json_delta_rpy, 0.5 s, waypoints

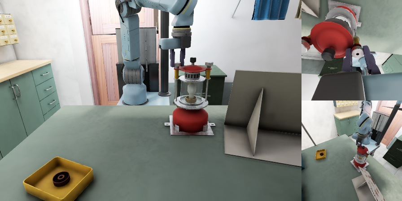R 475 240 256, 1 0 -100, 37 -93 1, 25. Base. Camera 1184 180 405, -92 -7 -39, -6 100 -3

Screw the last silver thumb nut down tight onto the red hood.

{"arm": {"position": {"x": 12.3, "y": -2.7, "z": 1.0}, "rotation": {"roll": 0.5, "pitch": 0.5, "yaw": -61.0}, "grip": 0.24}, "base": {"forward": 0.0, "left": 0.1, "turn_left": 0.0}}
